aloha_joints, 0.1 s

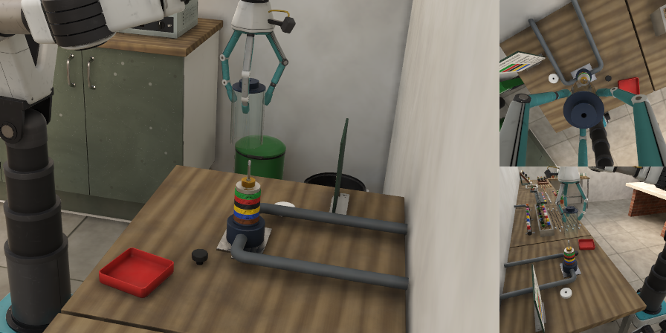R joints 102 28 -83 73 -84 104 8, 592 -81 320, 0 1 -100, -79 -62 0, 62, tips 0 -36 198, 33 20 199, -33 19 199. Torso joints 388. Base. Camera 918 -1272 739, -23 88 -41, 96 28 5
[1.773, 0.481, -1.449, 1.272, -1.474, 1.811, 0.146, 0.36, 0.000, -0.036, 0.198, 0.033, 0.020, 0.199, -0.033, 0.019, 0.199, 0.388, 0.000, 0.000, 0.000]

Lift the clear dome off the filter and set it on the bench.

[1.850, 0.483, -1.519, 1.415, -1.376, 1.774, 0.787, 0.27, 0.000, -0.016, 0.194, 0.006, 0.004, 0.192, -0.006, 0.003, 0.192, 0.388, 0.000, 0.000, 0.000]
